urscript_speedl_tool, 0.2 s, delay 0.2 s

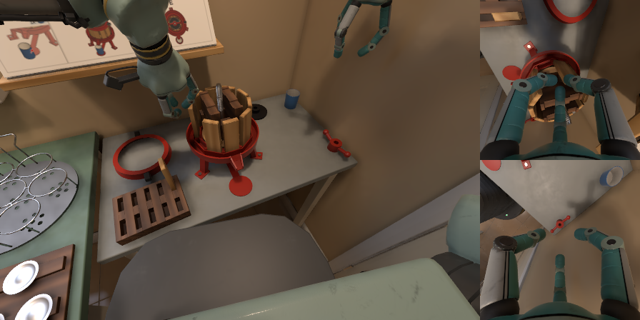R 259 194 505, -1 100 0, 77 0 64, 53, tips 0 -34 146, 30 17 146, -30 17 147. L -147 281 392, -3 95 33, -80 -22 56, 13, tips 0 15 145, 12 -7 145, -12 -7 145. Base. Head -11 51. Camera 523, 0 78 62, 100 0 0

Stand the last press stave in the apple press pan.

speedl(in_tool([0.000, 0.000, 0.000, 0.00, 0.00, 0.00]), a=5) # right
rq_move(161) # right
set_thumb([0.000, 0.000, 0.000]) # right
set_index([0.000, 0.000, 0.000]) # right
set_middle([0.000, 0.000, 0.000]) # right
speedl(in_tool([0.071, -0.029, 0.013, -0.02, 0.05, 1.32]), a=5) # left
rq_move(216) # left
set_thumb([0.000, 0.000, 0.000]) # left
set_index([0.000, 0.000, 0.000]) # left
set_middle([0.000, 0.000, 0.000]) # left
set_base([0.000, 0.000, 0.00])
set_head([0.00, 0.00])
